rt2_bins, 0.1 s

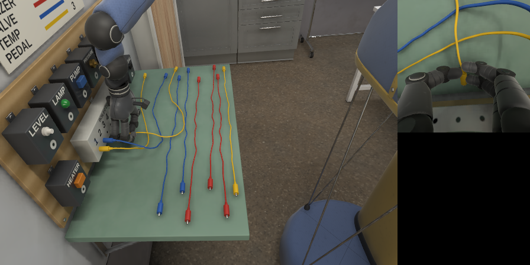R 853 -110 827, 10 -1 -99, 17 99 0, 2, tips 0 -15 158, 15 4 159, -15 15 160. Base. Camera 534 523 1410, 10 -73 -67, -99 -4 -9

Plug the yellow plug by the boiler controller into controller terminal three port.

0 120 128 135 128 128 129 255 128 129 128 128 127 128 128 127 128 128 128 128
